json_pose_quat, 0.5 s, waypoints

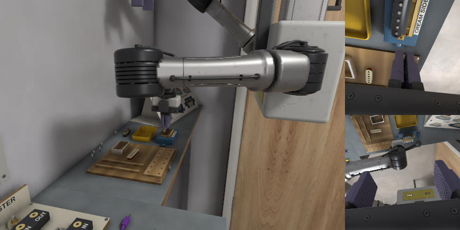R 500 30 487, 0 0 -100, 0 -100 0, 94. L 404 67 85, 0 0 -100, -100 1 0, 3. Base. Camera 211 849 381, 20 -93 -31, -97 -22 3
{"right": {"position": [0.500, 0.030, 0.487], "rotation": [0.000, 1.000, 0.000, 0.000], "gripper": 0.094}, "left": {"position": [0.404, 0.067, 0.085], "rotation": [0.000, 0.704, -0.711, -0.001], "gripper": 0.003}, "base": [0.000, 0.000, 0.000]}

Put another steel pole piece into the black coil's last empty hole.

{"left": {"position": [0.418, -0.024, 0.073], "rotation": [0.001, 0.703, -0.711, 0.002], "gripper": 0.000}}
